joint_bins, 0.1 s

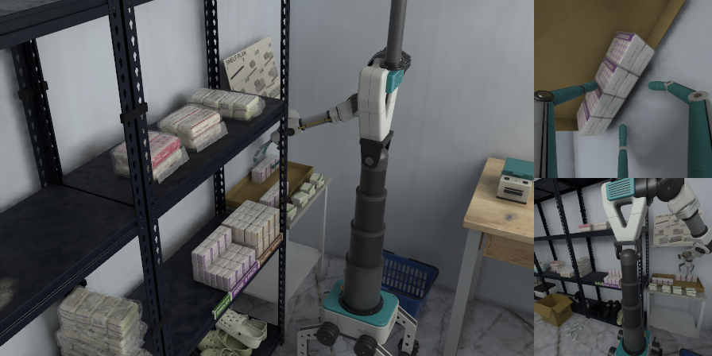R joints 29 35 -47 64 35 -41 26, 685 -389 757, 50 1 -87, 87 0 50, 101, tips 0 -57 199, 49 28 199, -49 28 199. Torso joints 533. Base. Camera -543 1922 2117, 40 -77 -49, -89 -46 0

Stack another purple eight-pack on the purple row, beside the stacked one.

129 125 127 120 129 133 125 148 128 128 128 128 128 128 128 128 128 128 128 128 128
